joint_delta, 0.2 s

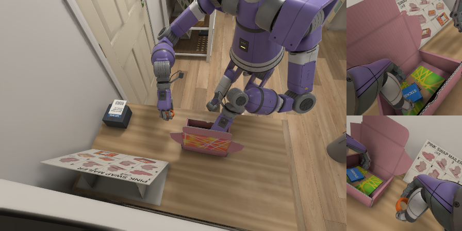R joints 64 32 -55 99 51 -62 14, 512 -28 113, -5 11 -99, 77 64 4, 35, tips 15 18 124, 21 67 126, 4 70 125, -13 63 122. L joints 21 31 -25 125 1 -82 57, 424 178 58, 7 -10 -99, -94 -33 -4, 61, tips 15 -8 124, 21 -83 125, 4 -84 125, -13 -84 122. Torso joints 479. Base. Camera 743 377 828, -28 -46 -84, -76 64 -10

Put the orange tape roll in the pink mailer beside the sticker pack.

R500500500500500499501485t501518497i500489497m500494498r500500500 L484531532577534449496498t500498500r500500500 B500500500
